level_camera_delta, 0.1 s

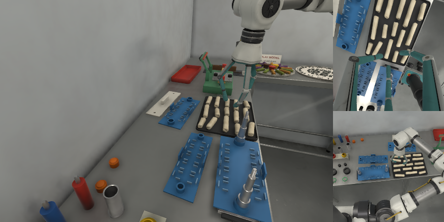R 237 287 540, -3 100 8, 85 7 -53, 51, tips 0 -26 200, 39 22 200, -22 13 199. Base. Camera 414, -1 52 86, 100 2 0

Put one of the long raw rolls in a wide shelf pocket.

R502533513494480497492t500500500i489494500m500500500 B500500500
